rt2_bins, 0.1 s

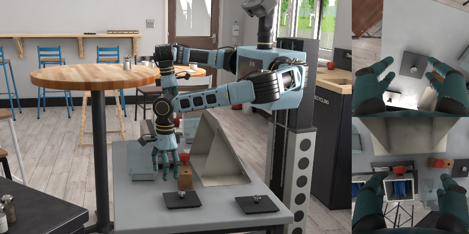R 426 -73 264, -13 6 -99, 20 98 3, 112, tips 19 -66 131, 19 68 130, -19 67 131, -19 -67 131. L 563 267 132, 0 1 -100, 7 -100 -1, 66, tips 18 41 131, 19 -41 131, -19 -42 131, -19 41 131. Base. Camera 925 1404 633, -32 -91 -26, -94 33 1

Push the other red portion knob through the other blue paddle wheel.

0 130 147 123 125 124 124 0 128 128 128 128 128 128 128 128 128 128 128 128 128 128 128 128 128 128 104 128 128 128 128 128 128 128 128 128 128 128 128 128 128 128
